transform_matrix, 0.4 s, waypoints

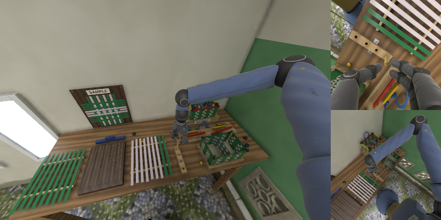R 611 -79 148, -1 0 -100, 72 70 0, 19, tips 0 -21 176, 15 21 178, -15 20 178. Base. Camera 143 -2 825, 76 3 -65, 4 -100 0
matrix: -0.698 0.716 -0.005 0.611 0.716 0.698 -0.001 -0.079 0.003 -0.004 -1.000 0.148; gripper: 0.019; thumb: 0.000 -0.021 0.176; index: 0.015 0.021 0.178; middle: -0.015 0.020 0.178
base: 0.000 0.000 0.000

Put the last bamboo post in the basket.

matrix: -0.698 0.717 -0.003 0.611 0.717 0.698 -0.001 -0.079 0.001 -0.002 -1.000 0.138; gripper: 0.020; thumb: 0.000 -0.022 0.176
